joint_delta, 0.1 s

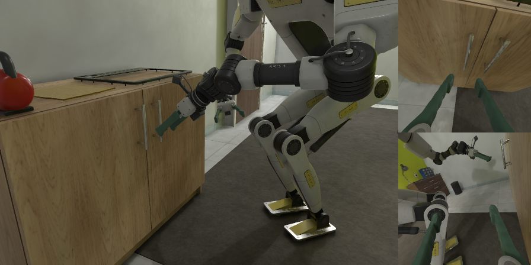R joints 32 64 -67 90 4 54 -150, 274 -276 492, 25 96 -15, 93 -28 -22, 124. L joints 77 40 -59 102 -33 -27 -120, 664 114 586, 51 -55 -66, -74 -67 0, 55. Torso joints 205. Camera 823 1046 882, -27 -91 -32, -96 28 0

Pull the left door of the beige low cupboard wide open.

R499508504513505496497500 L522512516541463482539500 T476
